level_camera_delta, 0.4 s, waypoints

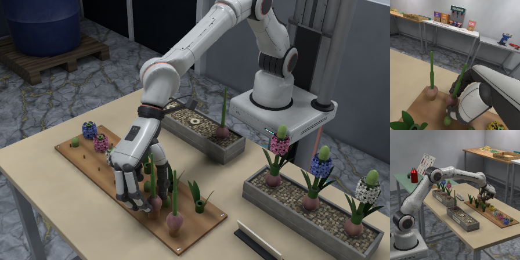R -81 699 694, 27 93 -26, -70 0 -71, 34, tips 22 36 176, 34 90 178, 9 92 178, -14 57 94, -30 56 85. Base. Camera 764, 2 58 81, 100 -3 0

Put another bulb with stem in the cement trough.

R500492500500500500482t501511498i500496499m500495498r500500493l501502494 B500500500
